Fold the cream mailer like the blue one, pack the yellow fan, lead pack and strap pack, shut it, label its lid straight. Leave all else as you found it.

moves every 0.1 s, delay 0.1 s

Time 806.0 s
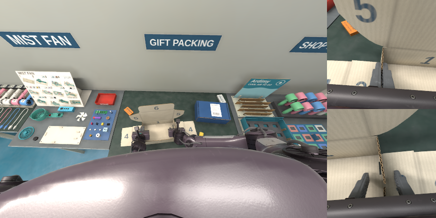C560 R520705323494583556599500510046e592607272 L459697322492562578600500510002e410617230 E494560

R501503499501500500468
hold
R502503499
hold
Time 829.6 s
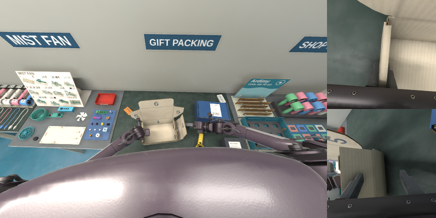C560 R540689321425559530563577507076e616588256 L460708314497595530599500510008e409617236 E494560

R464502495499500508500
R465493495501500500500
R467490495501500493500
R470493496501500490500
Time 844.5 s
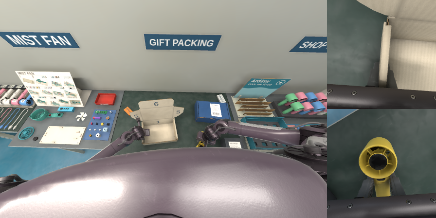C560 R566700295500600500408500540031e616583266 L460708314497596529599500510010e408617236 E494560

R489453501500512500500 L499492495502500500540
R479460501500514500500 L500479490502500500540
R465475503500516500500 L500463488502499500540
R454491504500517500500 L498454485502500500540
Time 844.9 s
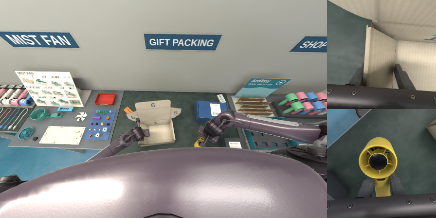C560 R558681296500600501420499560031e619577267 L461699310497595531599500511068e404615232 E494560

R448498506500518500500 L486458486501503500536
R448499506499518500500 L473468489500507501500e484486477
R449499506499518500500 L459482493499510501500e483484479
R449500505500518500500 L450493496499512501500e481482484
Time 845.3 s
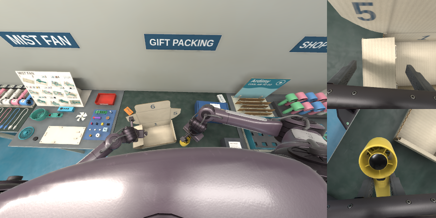C560 R535681299500600500439500579031e604592278 L450685306499595532600501501104e397609222 E494560

R449500505500518500500e457517530 L446497496498513501500e478480490
R450499505500518500500e455505537 L447497498498513501500e476477497
R450499506500518500500e453498538 L450498506498514501500
R450500505500518500500e450495534 L457498517498516501500
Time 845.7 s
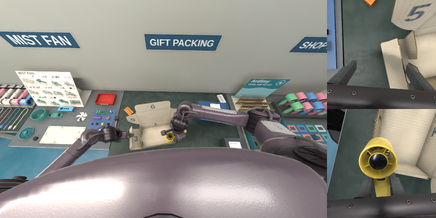C560 R516681302500600500459500591031e590597288 L431684306503596529599502483104e389601219 E494560

R451502506500518500500e449492530 L473498533498515501500
R454506506500517500500e450492523 L488498546498514501500
R467522504500512500500e461501509 L499499551498514501500
R482537502501508501500 L502499552499513501500
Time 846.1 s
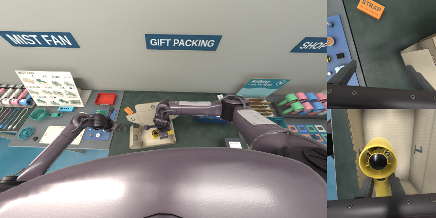C560 R494686305501600500485500599031e565594301 L421684324510597524591501458104e390603236 E494560

R494543499 L503498551499513501500
R500540498 L503499551499513501500
R503534498500500500500 L502504550499513501500
R502526499 L502512547499513501500
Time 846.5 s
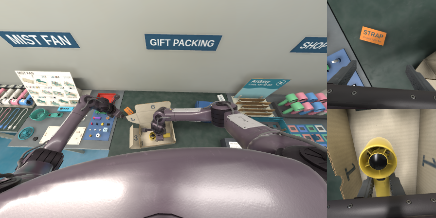C560 R492702305500600501489499599031e560599298 L421684345513597521582501443104e396604254 E494560

R501514499 L503523535499511501500
L504533523499508501500
L504535513500504501500
L504531507
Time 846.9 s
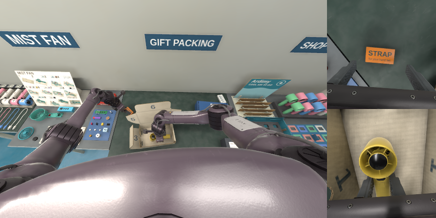C560 R492708304501600500489500599031e558601295 L423696359515597516572500431104e409600275 E494560

L503521502500500501500
hold
L500500497
hold
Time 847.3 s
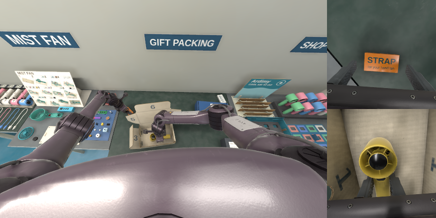C560 R492708304500600500489500599031e558602295 L423704361515598516572501430104e419597284 E494560

hold
hold
hold
R502499499
hold
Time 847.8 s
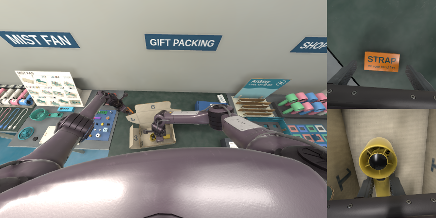C560 R492708304500600500489500599031e558602296 L423704361515598516572501430104e419597284 E494560

R502499499
hold
hold
R502497501500495500500 L500486496
